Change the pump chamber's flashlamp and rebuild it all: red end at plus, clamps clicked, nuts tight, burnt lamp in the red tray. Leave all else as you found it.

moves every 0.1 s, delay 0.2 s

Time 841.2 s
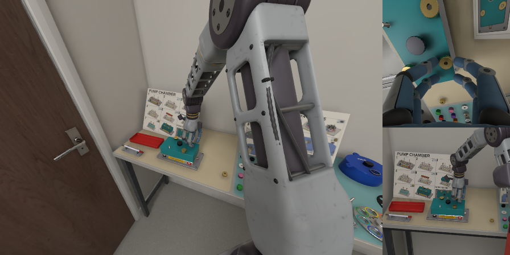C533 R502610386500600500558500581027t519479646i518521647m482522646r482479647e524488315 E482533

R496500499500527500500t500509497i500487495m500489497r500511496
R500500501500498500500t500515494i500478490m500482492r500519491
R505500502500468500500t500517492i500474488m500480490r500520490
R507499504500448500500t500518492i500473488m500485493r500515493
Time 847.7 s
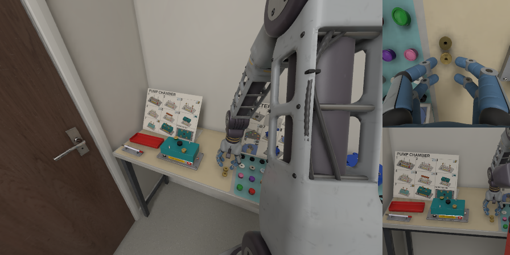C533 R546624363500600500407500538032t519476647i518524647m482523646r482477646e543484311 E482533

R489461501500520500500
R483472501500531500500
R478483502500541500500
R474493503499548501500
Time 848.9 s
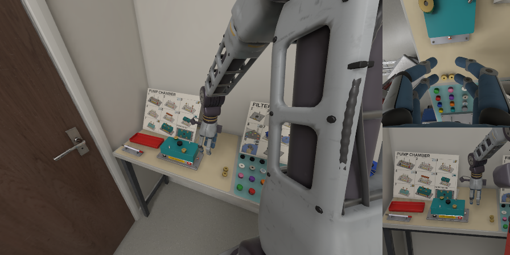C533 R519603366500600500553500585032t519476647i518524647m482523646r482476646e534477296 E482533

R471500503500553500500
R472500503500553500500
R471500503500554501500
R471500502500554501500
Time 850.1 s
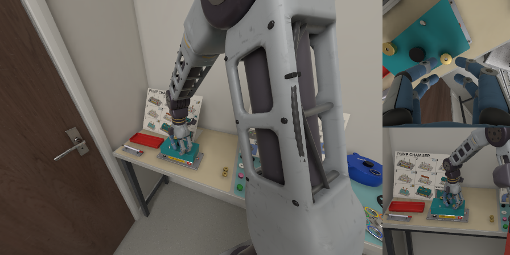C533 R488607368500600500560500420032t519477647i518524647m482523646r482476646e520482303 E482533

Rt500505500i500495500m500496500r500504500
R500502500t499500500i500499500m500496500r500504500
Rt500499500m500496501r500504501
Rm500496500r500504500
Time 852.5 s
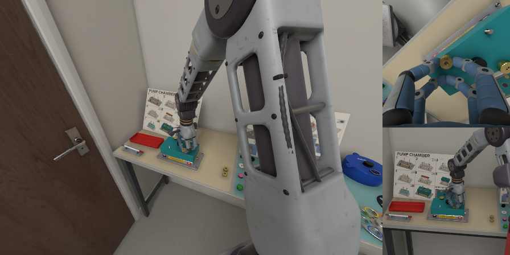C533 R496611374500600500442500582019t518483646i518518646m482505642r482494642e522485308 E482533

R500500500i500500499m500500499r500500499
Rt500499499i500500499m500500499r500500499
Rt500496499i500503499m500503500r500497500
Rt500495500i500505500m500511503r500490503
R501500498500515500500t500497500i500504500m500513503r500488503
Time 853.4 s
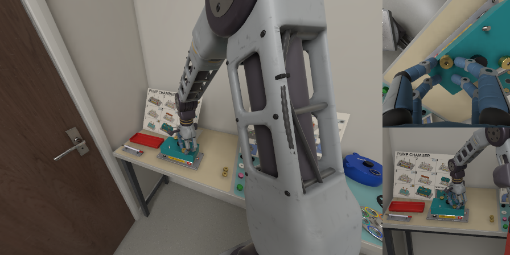C533 R496611373500600500453500588030t519477646i518523646m482517645r482483644e522484307 E482533

R497500491500559501500i500499500
R495500492500559501500
R494500494500560500500m500501500r500499500
R493500496500560500500
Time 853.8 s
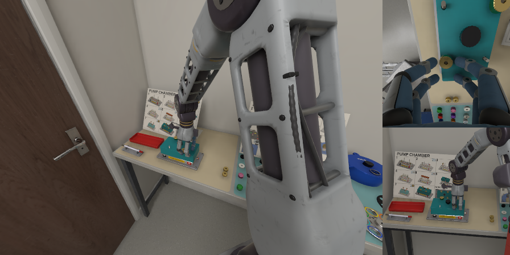C533 R496611369500600500548500588031t519477646i518524647m482522646r482478646e522483305 E482533

R492500497500560500500t500499500m500499500
R491500499500560500500t500503500i500496500m500496500r500504500
R491500501500559501500i500495500m500495500
R491500502500559501500t500504500i500495500m500495500r500504500
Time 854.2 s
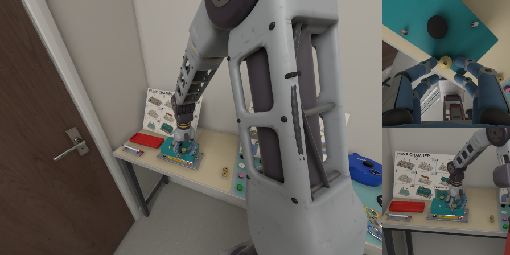C533 R493611367500600500599500517031t519476646i518523647m482523647r482477646e521483304 E482533

R492500504500560500500t500504500i500495500m500496500r500504500
R495500504500544500500i500499500
Ri500494498m500495499r500504499
R502500499500488500500t500508497i500484494m500487495r500513495
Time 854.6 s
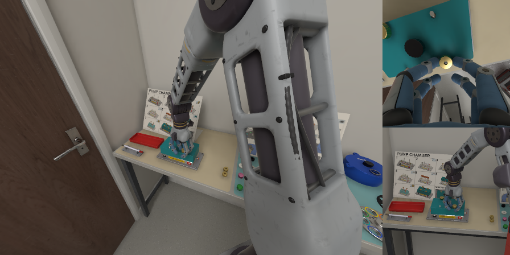C533 R489611368500600500582500443024t519480646i518519647m482518647r482481646e519483305 E482533

R505500496500461500500t500514494i500477490m500480491r500519491
R507499496500446500500t500508497i500486495m500492496r500508497
R508499497500442499500t500507497i500489496m500499500r500500501
R508499499500441499500t500509497i500486495m500498499r500502500
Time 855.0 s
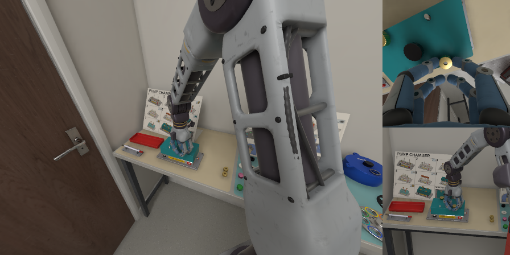C533 R490611368500600500582500442020t519481646i518517646m482506643r482493642e520483305 E482533

R509500500500441500500t500511495i500484493m500495497r500505497
R509500502500441500500t499512495i500482492m500493496r500507496
R508499504500441500500t499513495i500481491m500492496r500508496
R506499506500441500500t499514495i500479491m500490496r500510496
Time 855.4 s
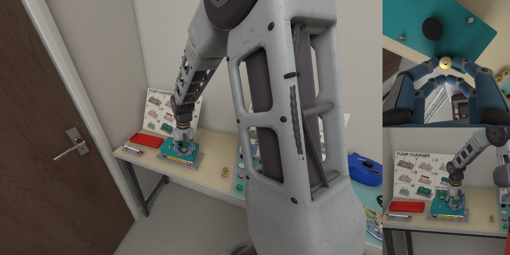C533 R493611367500600500597500526020t519481646i518517646m482506642r482493643e521483304 E482533

R505499507500441500500t500515494i500477490m500489495r500511495
R503499508500441499500
R502499508500441499500i500476489
R500499508500442500500
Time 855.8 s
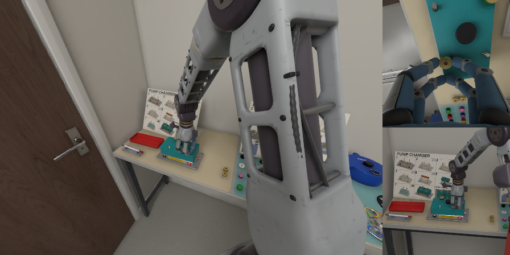C533 R496611369500600500551500586019t518482646i518517646m482505642r482494642e522483305 E482533

R498500508500442500500i500477490
R498499506500455500500t500507498i500489496m500495498r500505498
R499499503500476500500t500499500i500499500m500500501r500500501
R500500501500492500500i500501500m500501500r500499500
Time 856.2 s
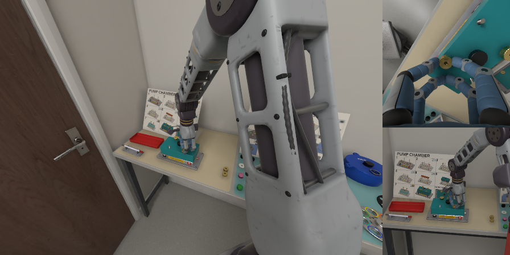C533 R496611373500600500457500590019t519482646i518517646m482505642r482494642e522484308 E482533

R500500500t500499500
Rt500499500i500500499m500501499r500499499
Rt500498500i500500499m500501500r500499500
Rt500496500i500503500m500503500r500497500
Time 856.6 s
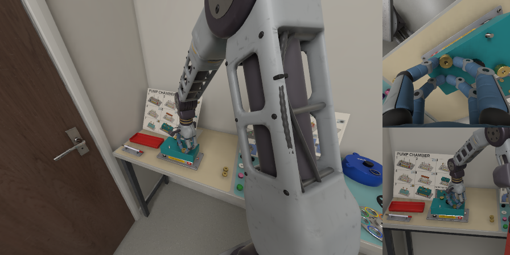C533 R496610374500600500439500579023t519480646i518520647m482506643r482492643e522485308 E482533

R500500499500504500500t500498500i500503500
R502500496500524500500i500502500
R503500493500547500500t500501500m500509502r500492502
R502500492500558500500m500510503r500491503
R500500491500559500500m500510503r500491503
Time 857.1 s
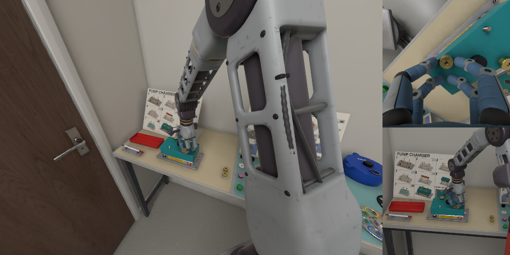C533 R496610373500600500452500587029t519477646i518522646m482509643r482489643e522484308 E482533

R498500491500559501500t499499501m500507502r500494502
R496500492500560501500
R495500493500560500500
R494500494500560500500m500502501r500498500
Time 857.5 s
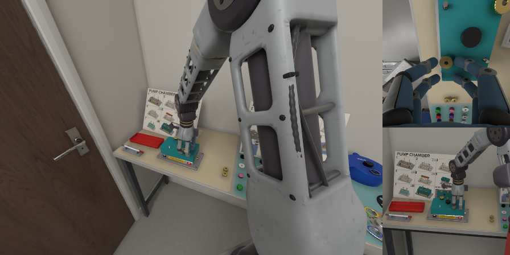C533 R496610369500600500546500589029t519477647i518522646m482521646r482479646e522483305 E482533

R492500496500560500500
R491500498500559500500t500503499i500499500m500499500r500501500
R491500500500559500500t500506500i500495500m500495500r500504500
R491499501500560500500
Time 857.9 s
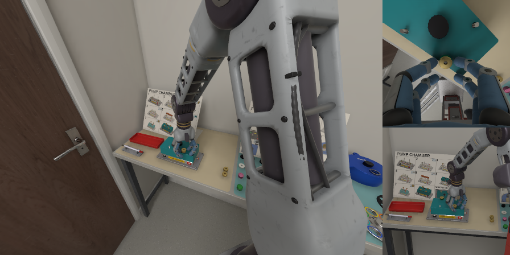C533 R493610367500600500598500519030t518477647i518522646m482523647r482477646e521483304 E482533

R492500503500560500500t500504500i500495500m500495500r500504500
R493500504500555500500t500503499i500496499m500496499r500503499
R496500503500534500500t500510496i500487495m500488495r500512496
R500500501500507500500t501517493i500479491m500480491r500519492
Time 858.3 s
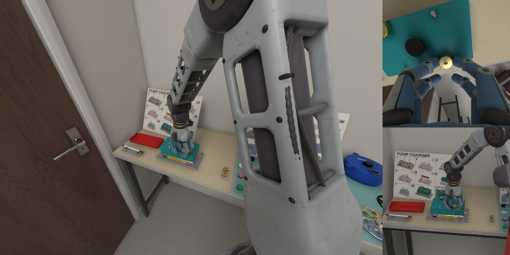C533 R490610368500600500583500444023t518481647i518519647m482518647r482481646e519483305 E482533

R504500498500477500500t501518492i500476489m500480491r500520491
R506500496500453500500t500519492i500475489r500514494
R508500496500443500500t500518493i500477490m500490496r500511496
R509499498500441500500t500517493i500478491m500492496r500509496
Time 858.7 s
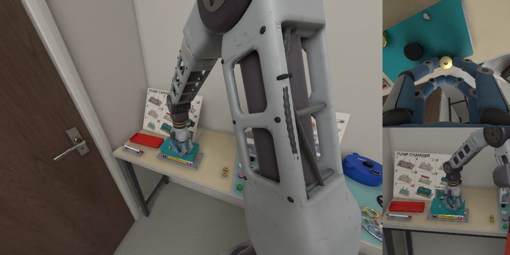C533 R489610368500600500574500433019t519482647i518517646m482505641r482493642e519483305 E482533

R509499500500441500500t500516494i500479492m500493497r500508497
R509500502500441500500t500514495i500481493m500494498r500506498
R509500504500441500500t500513495i500483493m500496498r500504498
R508500505500441500500t500512496i500485495m500498499r500503499
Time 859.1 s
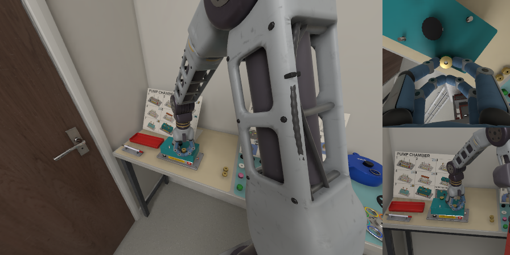C533 R493610367500600500597500524019t519483647i518518646m482505642r482494643e521483304 E482533

R506500507500442500500t500511497i500487496m500499500r500501500
R504500508500442500500t500510497i500488496m500500501r500499500
R502500509500441500500t500509497i500489497m500501501r500499500
R501500509500441500500t500507497i501492497m500503501r500497501
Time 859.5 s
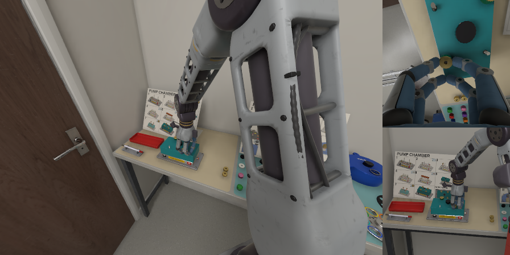C533 R496610369500600500544500590020t519482647i518518646m482506643r482493643e522483305 E482533

R499500509501441499500t500506498i501493498m500505501r500495501
R497500508501445499500t500504499i500495499m500504501r500496501
R497500505500464500500t500501500i500498500m500499500r500501500
R499500502500484500500t500499500i500499500m500497499r500503499
